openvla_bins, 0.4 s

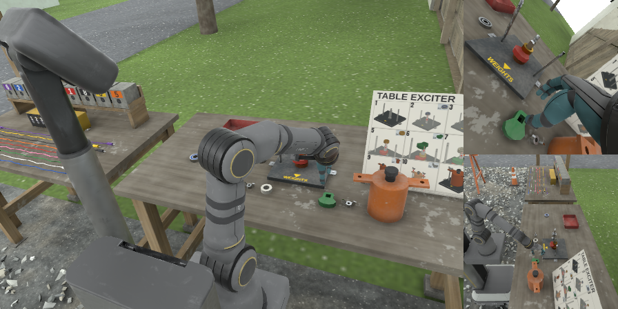R 285 66 985, 14 83 54, 41 -54 73, 44, tips 13 12 105, 20 68 105, 6 69 105. Base. Camera 1532, -13 -83 -54

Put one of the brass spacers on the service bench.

108 67 164 128 128 128 151 128 125 128 128 129 128 128 129 128 128 128 128
